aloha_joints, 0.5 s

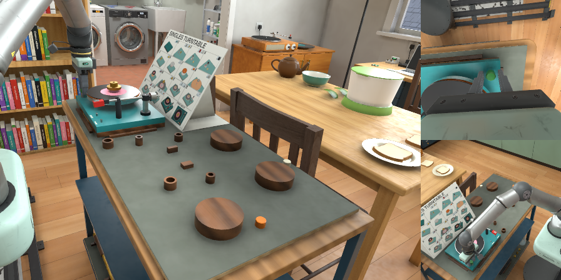R joints -44 48 24 75 -19 61 70, 367 533 878, -2 0 -100, 0 100 0, 32. Torso joints 470. Base. Camera 155 -609 1249, 51 74 -44, 85 -53 8
[-0.771, 0.842, 0.415, 1.311, -0.330, 1.065, 1.226, 0.29, 0.470, 0.000, 0.000, 0.000]

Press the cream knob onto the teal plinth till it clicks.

[-0.682, 0.698, 0.404, 1.381, -0.297, 1.117, 1.191, 0.29, 0.470, 0.000, 0.000, 0.000]
